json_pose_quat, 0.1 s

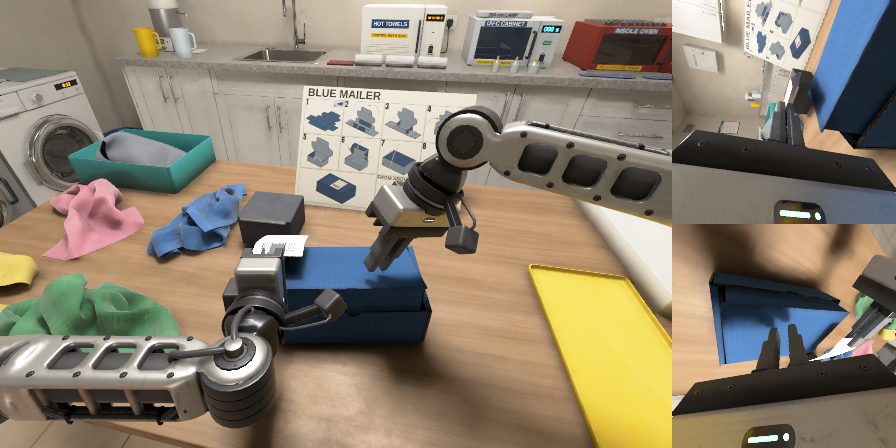R 473 -61 947, 4 40 -92, -45 83 34, 13. L 484 88 951, 99 0 -16, -16 0 -99, 0. Base. Camera 127 0 1270, 80 0 -59, 0 -100 0
{"right": {"position": [0.473, -0.061, 0.947], "rotation": [0.067, -0.222, 0.953, 0.194], "gripper": 0.013}, "left": {"position": [0.484, 0.088, 0.951], "rotation": [0.458, -0.539, 0.539, -0.457], "gripper": 0.000}, "base": [0.000, 0.000, 0.000]}

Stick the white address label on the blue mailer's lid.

{"right": {"position": [0.472, -0.073, 0.946], "rotation": [0.074, -0.074, 0.965, 0.242], "gripper": 0.000}, "left": {"position": [0.475, 0.033, 0.946], "rotation": [0.461, -0.542, 0.535, -0.455]}}
